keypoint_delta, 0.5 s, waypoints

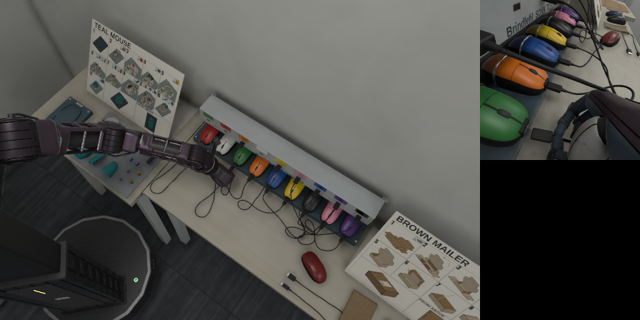R -14 1258 555, 14 89 43, 72 20 -66, 0, tips 15 33 91, 17 43 92, 6 37 56, -8 35 50, -18 34 46. Base. Camera 1293, 2 90 43, 100 -2 0

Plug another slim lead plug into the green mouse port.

R503496502500501500500501500t500504498i500496497m500500501r500500500l500500500 B500500500
